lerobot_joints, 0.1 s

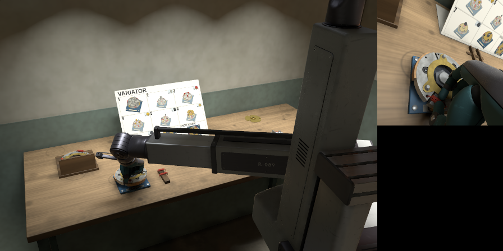R joints -62 84 187 -30 -80 87, 444 578 896, -10 5 -99, 94 -33 -12, 0, tips 18 37 104, 20 55 103, 6 33 76, -8 29 69, -17 31 61. Torso joints 677. Base. Camera -611 586 1674, 87 -19 -46, -21 -98 2
{"j1.pos": -62.4, "j2.pos": 84.1, "j3.pos": 187.1, "j4.pos": -30.3, "j5.pos": -80.2, "j6.pos": 86.5, "grip.pos": 0, "thumb_x.pos": 18.0, "thumb_y.pos": 37.4, "thumb_z.pos": 104.4, "index_x.pos": 20.0, "index_y.pos": 55.2, "index_z.pos": 103.0, "middle_x.pos": 6.4, "middle_y.pos": 32.7, "middle_z.pos": 76.2, "ring_x.pos": -8.1, "ring_y.pos": 29.2, "ring_z.pos": 69.0, "little_x.pos": -16.9, "little_y.pos": 30.8, "little_z.pos": 60.8, "t1.pos": 676.9, "forward.pos": 0.0, "left.pos": 0.0, "turn_left.pos": 0.0}

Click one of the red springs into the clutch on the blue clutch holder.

{"j1.pos": -62.4, "j2.pos": 84.0, "j3.pos": 187.5, "j4.pos": -30.3, "j5.pos": -80.1, "j6.pos": 86.5, "grip.pos": 0, "thumb_x.pos": 18.2, "thumb_y.pos": 40.3, "thumb_z.pos": 102.2, "index_x.pos": 20.4, "index_y.pos": 52.1, "index_z.pos": 101.3, "middle_x.pos": 6.4, "middle_y.pos": 32.7, "middle_z.pos": 76.0, "ring_x.pos": -8.3, "ring_y.pos": 29.2, "ring_z.pos": 67.4, "little_x.pos": -16.3, "little_y.pos": 30.9, "little_z.pos": 61.5, "t1.pos": 676.9, "forward.pos": 0.0, "left.pos": 0.0, "turn_left.pos": 0.0}
